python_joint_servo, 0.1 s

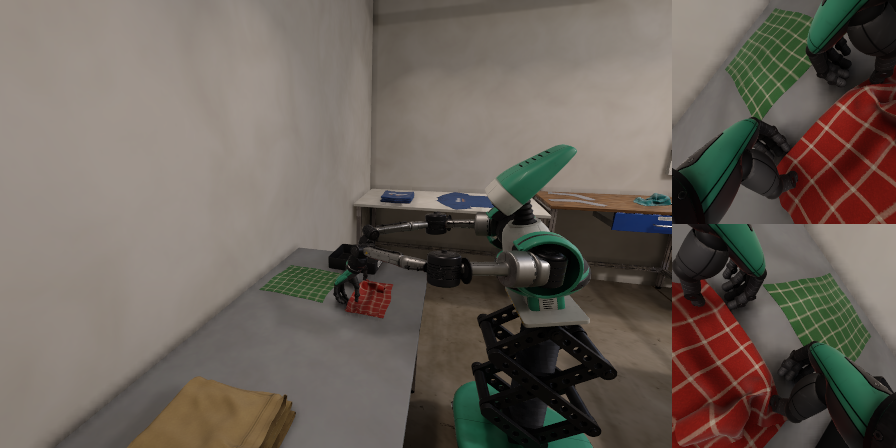R joints 95 21 -83 60 74 -70 23, 672 -85 26, -25 -7 -97, 92 29 -26, 30, tips 15 24 124, 21 69 126, 4 69 125, -13 70 121, -28 72 109. L joints 104 19 -99 59 85 -63 25, 676 81 27, -24 9 -97, -93 27 26, 31, tips 15 -24 124, 21 -70 125, 4 -70 125, -13 -70 121, -27 -72 110. Torso joints 167. Base. Camera 447 1224 681, 23 -93 -29, -97 -24 -1
right.servo_j([1.664, 0.369, -1.441, 1.053, 1.286, -1.221, 0.399])
right.gripper.move(0.030)
right.move_thumb(0.015, 0.024, 0.124)
right.move_index(0.021, 0.069, 0.126)
right.move_middle(0.004, 0.069, 0.125)
right.move_ring(-0.013, 0.070, 0.121)
right.move_little(-0.028, 0.072, 0.109)
left.servo_j([1.818, 0.337, -1.726, 1.027, 1.490, -1.108, 0.440])
left.gripper.move(0.031)
left.move_thumb(0.015, -0.024, 0.124)
left.move_index(0.021, -0.070, 0.125)
left.move_middle(0.004, -0.070, 0.125)
left.move_ring(-0.013, -0.070, 0.121)
left.move_little(-0.027, -0.072, 0.110)
torso.move(0.167)
base.move(0.000, 0.000, 0.000)

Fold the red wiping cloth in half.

right.servo_j([1.669, 0.373, -1.439, 1.059, 1.284, -1.225, 0.405])
right.gripper.move(0.032)
right.move_thumb(0.015, 0.021, 0.124)
right.move_index(0.021, 0.072, 0.125)
right.move_middle(0.004, 0.072, 0.125)
right.move_ring(-0.013, 0.073, 0.121)
right.move_little(-0.028, 0.075, 0.109)
left.servo_j([1.823, 0.347, -1.723, 1.041, 1.487, -1.103, 0.445])
left.gripper.move(0.032)
left.move_thumb(0.015, -0.021, 0.124)
left.move_index(0.021, -0.073, 0.125)
left.move_middle(0.004, -0.073, 0.125)
left.move_ring(-0.013, -0.073, 0.121)
left.move_little(-0.027, -0.075, 0.110)
